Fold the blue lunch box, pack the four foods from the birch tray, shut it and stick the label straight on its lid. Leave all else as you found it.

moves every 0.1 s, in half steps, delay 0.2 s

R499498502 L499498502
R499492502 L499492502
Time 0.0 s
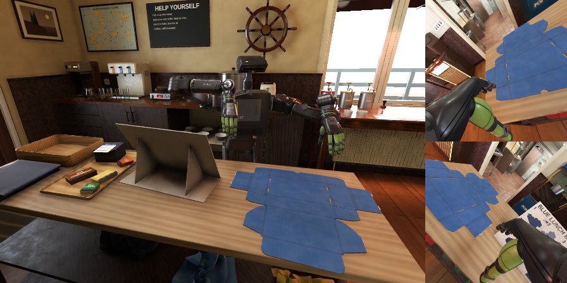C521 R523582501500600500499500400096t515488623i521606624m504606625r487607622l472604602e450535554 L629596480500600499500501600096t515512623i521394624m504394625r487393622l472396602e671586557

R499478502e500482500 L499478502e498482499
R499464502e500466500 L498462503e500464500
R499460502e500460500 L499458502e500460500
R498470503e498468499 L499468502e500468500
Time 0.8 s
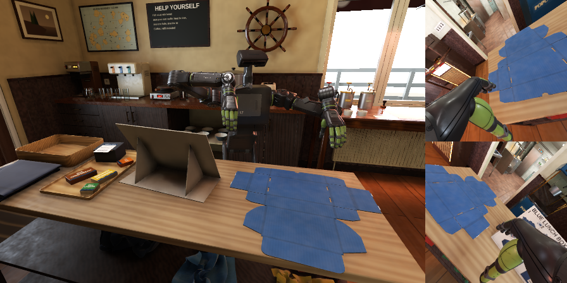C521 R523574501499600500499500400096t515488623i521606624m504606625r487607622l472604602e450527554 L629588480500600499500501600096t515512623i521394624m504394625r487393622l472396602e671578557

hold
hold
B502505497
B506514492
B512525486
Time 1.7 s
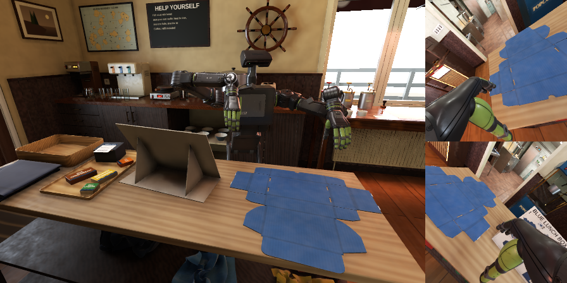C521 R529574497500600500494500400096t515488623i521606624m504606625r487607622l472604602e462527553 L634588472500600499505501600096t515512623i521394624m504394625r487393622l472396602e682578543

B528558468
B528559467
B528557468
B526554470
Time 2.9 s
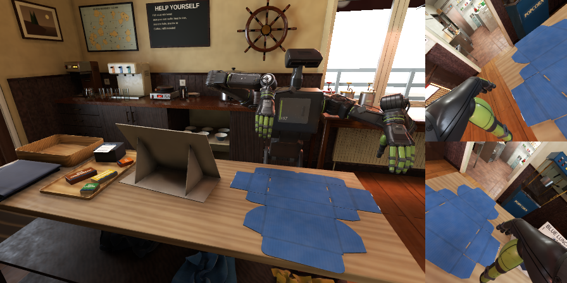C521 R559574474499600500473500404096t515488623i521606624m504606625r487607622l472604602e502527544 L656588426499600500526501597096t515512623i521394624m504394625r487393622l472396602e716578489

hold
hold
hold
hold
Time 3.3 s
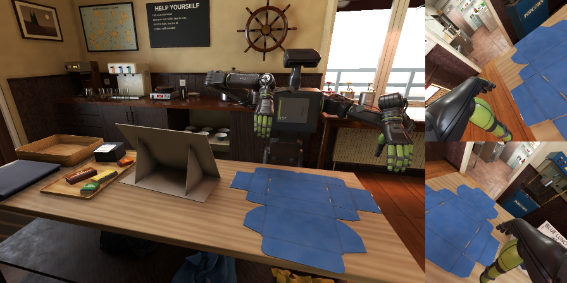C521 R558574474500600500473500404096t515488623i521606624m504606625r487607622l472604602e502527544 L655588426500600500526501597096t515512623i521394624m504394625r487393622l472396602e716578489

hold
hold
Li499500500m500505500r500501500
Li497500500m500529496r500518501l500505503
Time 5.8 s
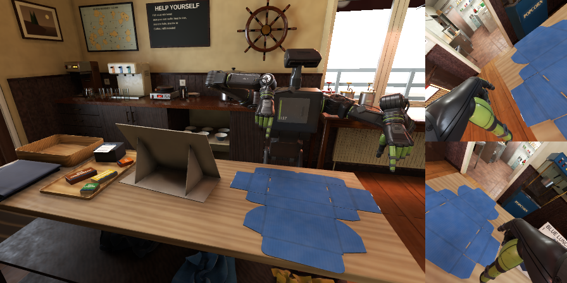C521 R558575472500600499482499402059t515496625i515595625m506543574r490540566l479539560e501529544 L653588427498600498534502594057t515505625i515410624m506457574r490460566l479461560e715579489

R490514473494464499500t500504498i501486483 L463496504496534502500
R490514473494462499500t500506493i501490484 L463496504495534504500t500499497i500503492
R490514473495462497500t500510486i500497492 L463498504497534505500t500495493i500501497
R490514473493464496500t501510483i500499497 L463498504498532503500t500490486
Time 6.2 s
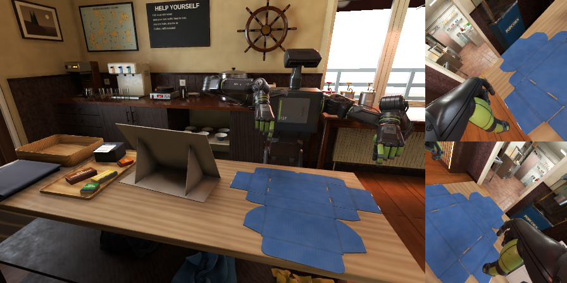C521 R556578466501600495506495400043t515504624i516580613m506543574r490540566l479539560e497536546 L645588427497600497554504584042t515496625i516422609m506457574r490460566l479461560e712580488

R492532474492466498500t501510494i501495498m500500499r500500499e491530500 L463498504495532504500t501488487i500502499
R491560476494466499500t499495504i500499499m500500499r501500500e490538497 L463498504495534504500t501486498i501509498m500500498r500500498l500500498
R492582477494468499500t500500499m500501500r501500500e491550492 L465516505496534502500t500503502i499500500m500499500r500499500l500500499
R491594476494470499500t499503497i500497500m500500499r500500499e497554485 L463542504498534503500t500501494i500498500
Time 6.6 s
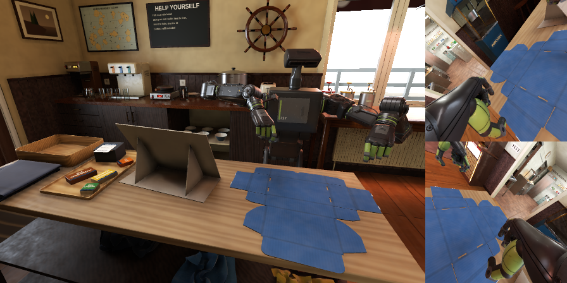C521 R554587459505600492535491407029t516516613i516575607m506543574r490540566l479539559e495544545 L636588428492600495575509565028t516483612i516424607m506457574r490460566l479461560e708582485

R492602477494470499500t499500497i500501501m500500501r499500500 L463564504497534505500t499503493m500500501r500500501l500500501
R491602479494470499500t499501500i500498500 L463572504495532504500t500499494
R495568485496478500500t500500497i499503501m500500501 L465574505495532504500t500500497
R498528496i500502500 L465574505496534502500
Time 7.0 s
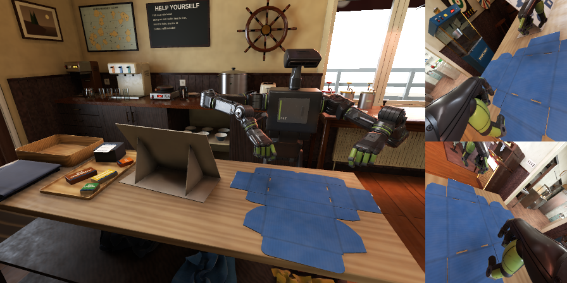C521 R552608453508599489555487418030t515515611i516576607m506544574r490540566l479539559e494556542 L628601428489599495589512544030t516484608i516422607m506456574r490460566l479461560e705588485

L476552505496524502500t500500499
L491520504
hold
hold
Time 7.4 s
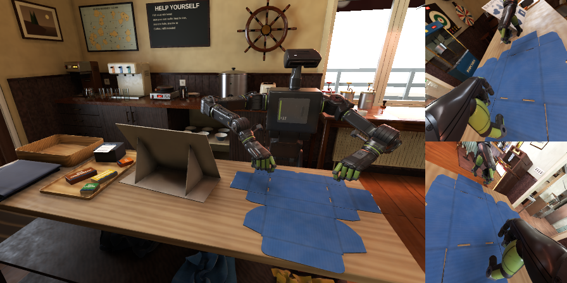C521 R552612452509599489559486420029t516517607i516578608m506544575r490540566l479539559e494559541 L622612429486599495595514528030t516484607i516422607m506456574r490460566l479461560e701594486

hold
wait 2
R501496503 L501496503
hold
R501496503 L501496503
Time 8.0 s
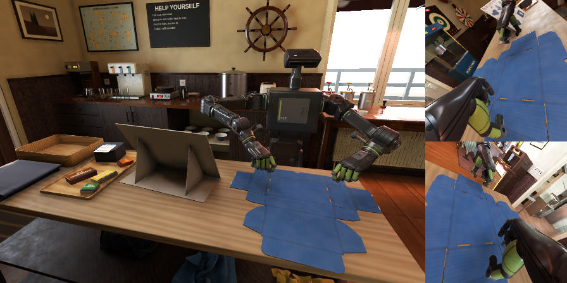C521 R552612452508599489559486420029t516516607i516578608m506544575r490540566l479539559e494559541 L622612429486599495595514528030t516484607i516422607m506456574r490460566l479461560e701594486

hold
hold
R498528503 L497528501
R495556504 L493560501
R493566505e502524497 L491568500
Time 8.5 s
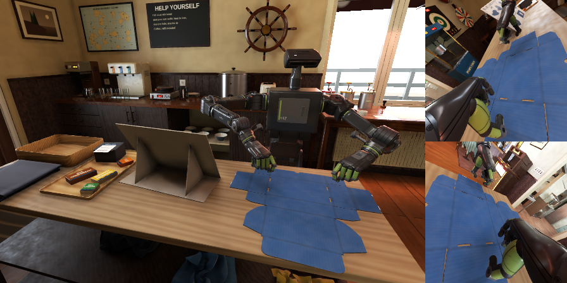C521 R551616453508599489559486420029t516516607i516578608m506544575r490540566l479539559e494560541 L622616429486599496595514528030t516484607i516422607m506456574r490460566l479461560e701595486

R494554503 L494556499
R498542503 L497544501500500500500
R501530503 L498532503
R501516503 L501516503
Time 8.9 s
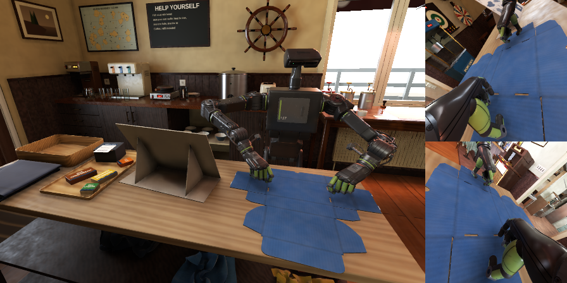C521 R550626453509599489559486420029t516516607i516578608m506544575r490540566l479539559e495565541 L621627428487599496595514528030t516484607i516422607m506456574r490460566l479461560e700600489

hold
Rt501499500
Rt501498500
L500512504
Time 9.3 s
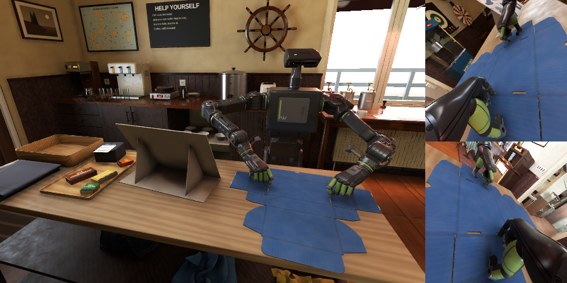C521 R550627453508599489559486420029t515517607i516578608m506544575r490540566l479539559e495565541 L621627428487599495595514528029t515483607i516422607m506456574r490460566l479461560e699600489

R499506513 L501506519
R501504526500498500500t501498501 L501502535502498501500t502502500
R501502535500496500500 L502500545502496501500
R501502539499494497500t503496501 L504500550500494500500
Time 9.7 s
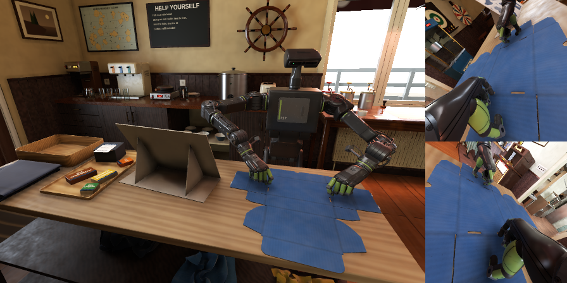C521 R551627455508599489560487421028t514518607i516578608m506544575r490540566l479539559e494565542 L621627432487599496595514529029t514483607i516422607m506456574r490460566l479461560e701600490

R499502538 L504502549
R500504537501496498500 L505502547501496503500t502502500
R501504535500496500500t502497500 L504502546502494501500
R500504532500496500500 L503502543e527498518
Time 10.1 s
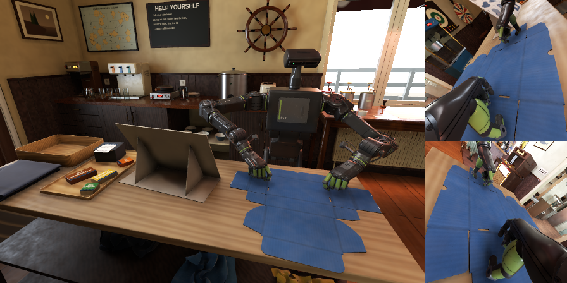C521 R550627462509599489562486423029t516517607i516578608m506544575r490540566l479539559e491565547 L622627441487599495594514532029t516484607i516422607m506456574r490460566l479461560e708602495

L502506522
R499500502 L501504498
R499476495500498500500t501497500e502486497 L500478491499504502500e498502499
R494448490497494501500 L502450488496508502500t500501500e497482485
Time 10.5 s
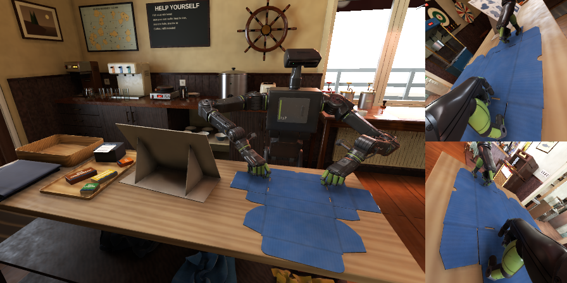C521 R550627465509599489564486424030t517516607i516578608m506544575r490540566l479539559e490565550 L622627445488599495593513534030t517485607i516422607m506456574r490460566l479461560e710601496

R486448480490484506500t499501500 L504448477490516501500t499500500
R476468473484474507500 L507466463483526502500t499499500
R473480466482470508500t499502499 L506480457480530502500t499499500
R470482464482470511500 L505482455478530502500t499499500
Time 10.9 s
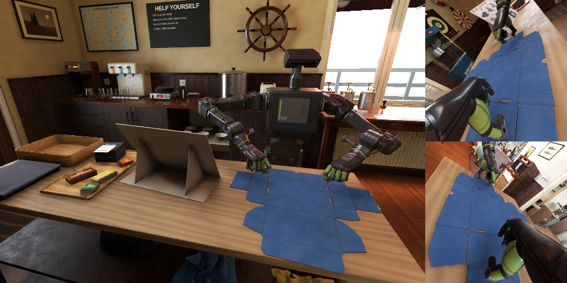C521 R546618460507598482574483435031t517515607i516578608m506544575r490540566l479539559e490563549 L623619438485598488597517518030t517485607i516422607m506456574r490460566l479461560e708598493

R470484464482470511500 L507482456478530502500
R471484465482468511500 L509480457478532502500
R471482465481468510500 L510482455479532500500
R471482465481468510500 L508482454479530500500
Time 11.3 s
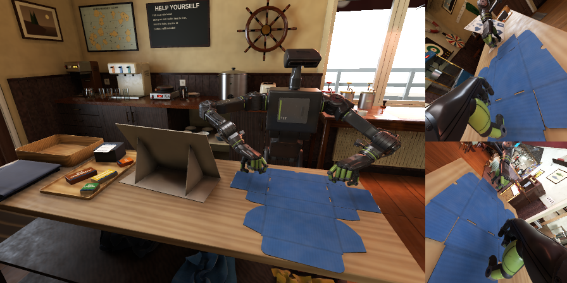C521 R541615452505596473587482454030t516516607i516578608m506544575r490540566l479539559e492567546 L624615429481596478598519495030t516484607i516422607m506456574r490460566l479461560e704596489

R471484465482468511500 L507482456479530500500
R475484467483472509500 L507484460481528501500
R483488481490482506500 L505488475487518502500
hold
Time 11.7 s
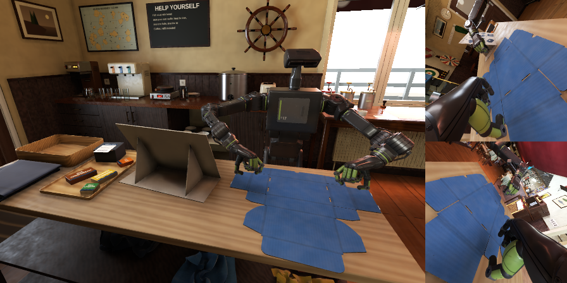C521 R534611443507592461596483479030t516516607i516578608m506544575r490540566l479539559e496570539 L625612418474592469594517469030t516484607i516422607m506456574r490460566l479461560e697592484

hold
hold
hold
hold
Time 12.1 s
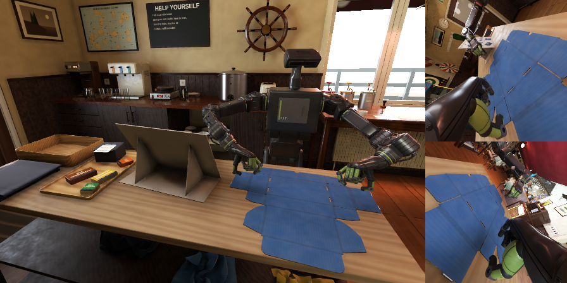C521 R534611443507592460597484480030t516516607i516578608m506544575r490540566l479539559e497570538 L625612418473591469593516468030t516484607i516422607m506456574r490460566l479461560e696592483

hold
R502498501 L501500503
Re501492498
hold
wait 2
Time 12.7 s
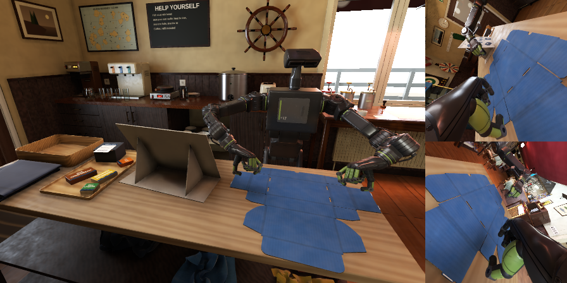C521 R534611443507592460597484480030t516516607i516578608m506544575r490540566l479539559e497569538 L625612418473591469593516468030t516484607i516422607m506456574r490460566l479461560e696592483

R499496481500504500500 L495498469500504500500
R498496462500506500500 L489498438500506500500
R500496456500506500500 L486500432500506500500
R498498460499506502500 L489500438498506499500
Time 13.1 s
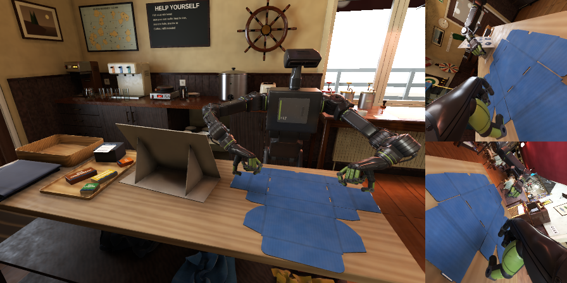C521 R534611439506592460596484478030t516516607i516578608m506544575r490540566l479539559e499569535 L624612411472591470592517466030t516484607i516422607m506456574r490460566l479461560e689588479

R500494472497506501500 L494496458498504499500
R501494489 L498496483
hold
R501498503
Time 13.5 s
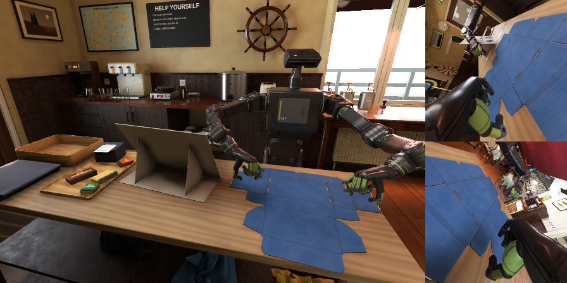C521 R533611432505591460595484475030t516516607i516578608m506544575r490540566l479539559e502569530 L621612401471591471591517462030t516484607i516422607m506456574r490460566l479461560e676579474

L503498502500500500500
hold
hold
R503526502 L500526504
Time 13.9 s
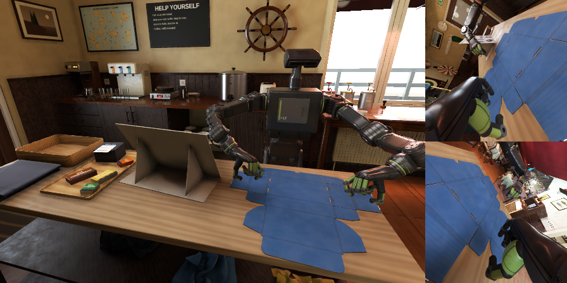C521 R533611432505591459595484475030t516516607i516578608m506544575r490540566l479539559e502569530 L622612401471591471591516462030t516484607i516422607m506456574r490460566l479461560e676579474

R504554500 L497556505
R504566500 L497568505
R507558499e512524491 L496558502
R509546500 L497546505498500499500
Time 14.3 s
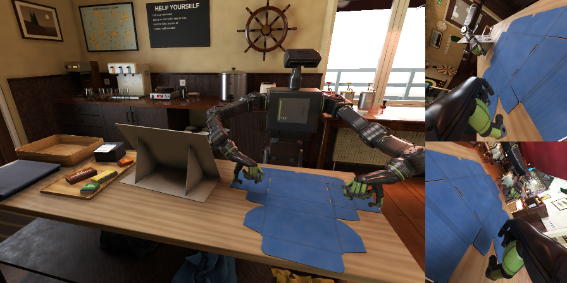C521 R534619432505591460595484475030t516516607i516578608m506544575r490540566l479539559e504574530 L621620402471591471591517462030t516484607i516422607m506456574r490460566l479461560e674583475

R506534501 L496534507
R503518502 L497518505
R502510501502500501500
R503508499
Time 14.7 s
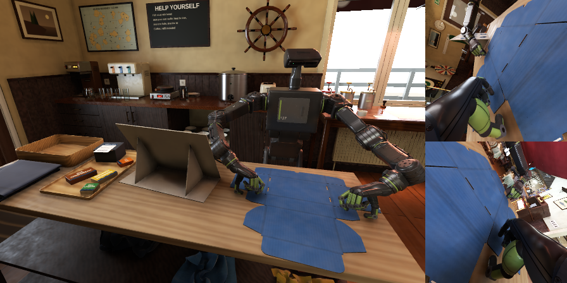C521 R535627432505591459595484475029t515517607i516578608m506544575r490540566l479539559e505577529 L621628402472591469591515462029t514483607i516422607m506456574r490460566l479461560e673584475

Lt503501500
Rt501499501 L496514502
R508504498 L493508505t503502500
R514502496t502498501 L486502508
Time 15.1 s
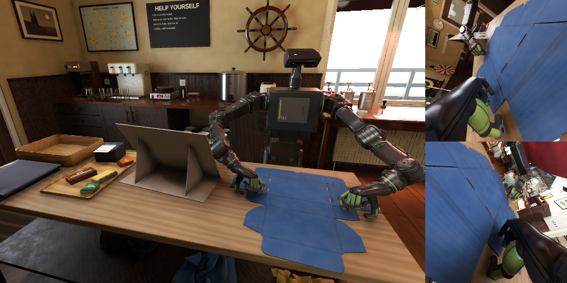C521 R535627432504591460595485474029t515517607i516578608m506544575r490540566l479539559e506577528 L621628402473591469592515462029t515483607i516422607m506456574r490460566l479461560e672584475

R520502493 L481500510t503501500
R524502495 L480500511t503501500
R527502497 L477500512
R527502497t502500500 L479502513
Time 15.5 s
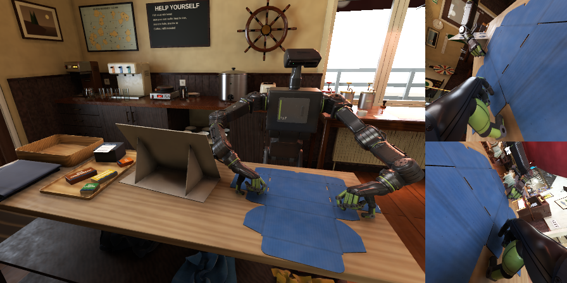C521 R537627431504592460595485474031t515515607i516578608m506544575r490540566l479539559e507577527 L617628403473591470591515462030t516484607i516422607m506456574r490460566l479461560e672585476

R523502497 L482502511t501499500
hold
Rt501505498 Lt501496499
Rt501506498 Lt501495498
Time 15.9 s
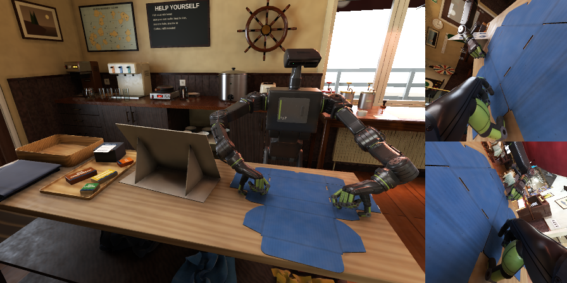C521 R539627430503591460595485473034t516512608i516578608m506544575r490540566l479539559e507576527 L615627404473591469592515463034t517488608i516422607m506456574r490460566l479461560e672586476

R516502500t501507498 L489502507t501494498
R518488501t500507498 L489488507
R519472499t500507498 L487470506t501493498
R522454498t499508497 L484454507t499493497
R522448501t498508496 L482448511e503482495
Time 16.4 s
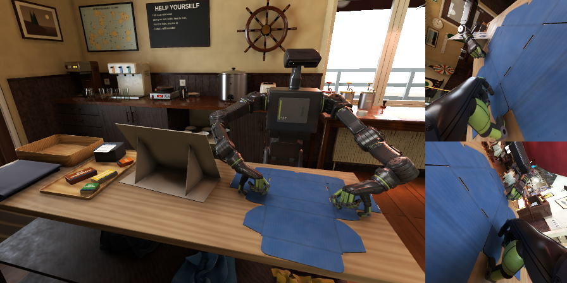C521 R539625430503592460595485474033t518513608i516578608m506544575r490540566l479539559e507576527 L616625403473592470592515463033t518487608i516422607m506456574r490460566l479461560e673586476

R521462500t498508496 L484462512t498493496
R512484502 L492482507t499494497
R489504507e497498505 L514504499t500496498
R469520514 L534520492t500498499
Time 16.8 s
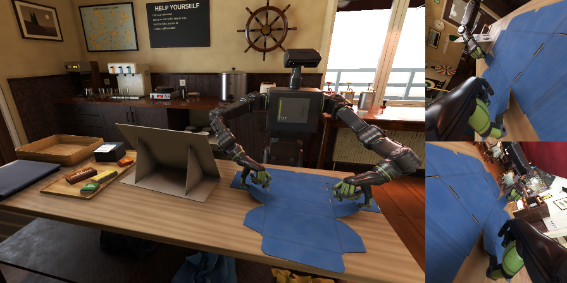C521 R541618430504591460595485474027t515519606i516578608m506544575r490540566l479539559e506572527 L614618404472591470591515463028t516482606i516422607m506456574r490460566l479461560e674583475

R470532513t501499500 L532534493t500501500
R489540507t501495502 L514540499t500504502
R505536503 L497534505t500505502
R514524499 L489522507
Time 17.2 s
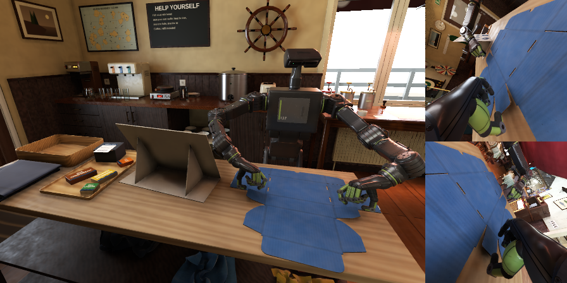C521 R536624431505592460595484474026t516520605i516578608m506544575r490540566l479539559e505575528 L619625402472591470591516462026t516480605i516422607m506456574r490460566l479461560e674584475

R525504493498498496500 L478506510501502503500
R532492493497498494500t500499500 L471492514503504506500
R530474492498496492500 L471474514504504509500
R525454493498496492500t500499500 L477454512502502508500
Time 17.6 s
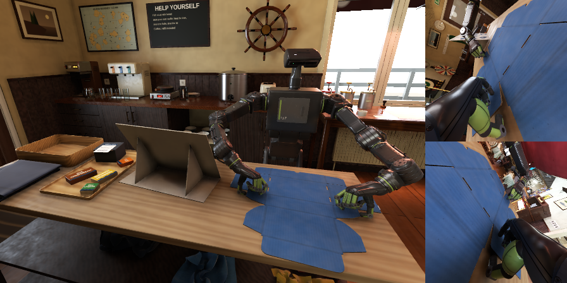C521 R540627430507591459595482476029t516517607i516578608m506544575r490540566l479539559e507578527 L615627404469591472590518461030t516484607i516422607m506456574r490460566l479461560e671585476

R526440494496496491500e504478489 L476440514503504511500
R532440496495496488500 L469438517504506514500
R542448492495494485500 L460448518504506514500
R551462488496492484500 L451462521504506516500
